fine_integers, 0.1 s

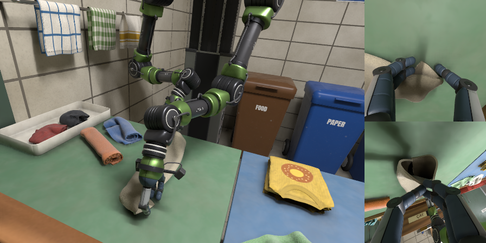R 310 -4 882, 62 33 -71, -19 94 28, 0, tips 0 -7 145, 12 4 147, -12 0 146. L 639 67 823, 0 0 -100, 99 14 0, 39, tips 0 29 145, 12 -28 147, -12 -28 147. Base. Camera 1011 264 1273, -86 -29 -43, -36 93 8
31004,-423,88198,-1031,24001,4298,0,0,-652,14486,1151,403,14683,-1152,-8,14572,63870,6697,82285,20606,23710,72,3943,0,2878,14540,1152,-2765,14657,-1151,-2786,14665,0,0,0

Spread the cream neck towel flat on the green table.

31003,-422,88199,-1034,24003,4298,0,0,369,14056,1152,-488,14270,-1152,-681,14238,64019,4241,82305,20595,23701,47,3944,0,2885,14536,1152,-2775,14651,-1152,-2768,14653,23,1,0
